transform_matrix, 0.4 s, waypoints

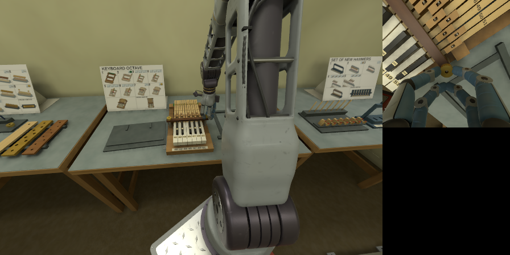R 704 -271 98, -6 -3 -100, 44 -90 0, 18, tips 18 -16 145, 18 18 145, -18 4 146, -18 -4 146. Base. Head -35 43. Camera 289 142 542, 60 -42 -68, -58 -82 0
matrix: 0.897 0.438 -0.064 0.704 0.437 -0.899 -0.031 -0.271 -0.071 0.000 -0.997 0.098; gripper: 0.018; thumb: 0.018 -0.016 0.145; index: 0.018 0.018 0.145; middle: -0.018 0.004 0.146; ring: -0.018 -0.004 0.146
base: 0.000 0.000 0.000
head: -0.614 0.742

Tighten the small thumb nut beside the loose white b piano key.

matrix: 0.996 -0.052 -0.072 0.703 -0.052 -0.999 0.002 -0.263 -0.072 0.001 -0.997 0.099; gripper: 0.004; thumb: 0.019 0.016 0.125; index: 0.018 -0.027 0.115; middle: -0.018 -0.039 0.107; ring: -0.018 0.039 0.107
